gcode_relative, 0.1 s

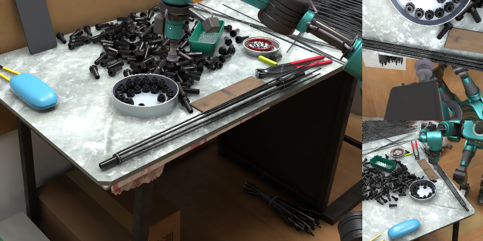R 634 -151 831, 8 2 -100, -38 -92 -5, 40. Camera 549 895 1344, 5 -84 -54, -100 -7 1

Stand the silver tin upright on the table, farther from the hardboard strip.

G91 G1 X15.3 Y-14.7 Z-9.7 A0.1 B-0.1 C-1.9 S40.0
